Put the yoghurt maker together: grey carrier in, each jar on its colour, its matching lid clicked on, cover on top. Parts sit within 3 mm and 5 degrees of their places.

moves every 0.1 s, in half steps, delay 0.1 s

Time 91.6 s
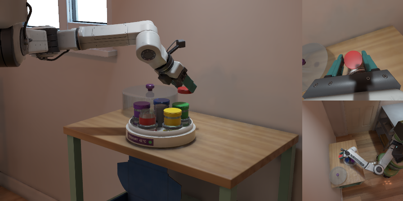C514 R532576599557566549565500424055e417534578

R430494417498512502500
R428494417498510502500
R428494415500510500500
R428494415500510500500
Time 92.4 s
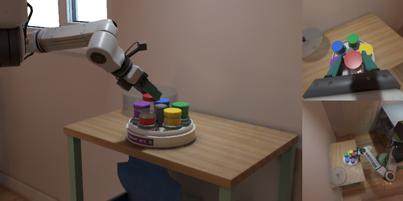C514 R503575566563567540554500416055e390536574

R492524487
R500516498
R500508500
R500504500
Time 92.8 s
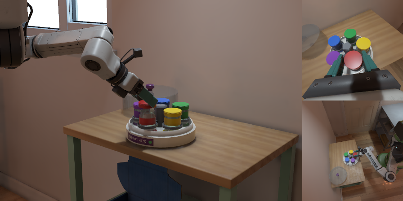C514 R501579564563567540554500416055e388539573

hold
hold
hold
R500510500
R500520500
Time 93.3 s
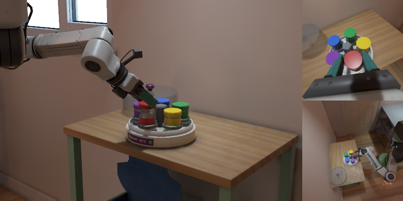C514 R501579564563567540554500416055e388540573

R500526500
R500526500
R500526500
R500524500
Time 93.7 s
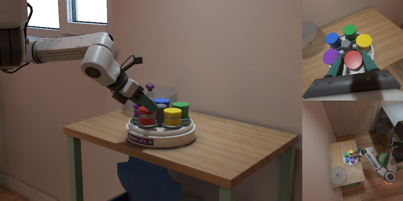C514 R501584564563567540554500416055e388543572

R498522498
R500520498
hold
hold
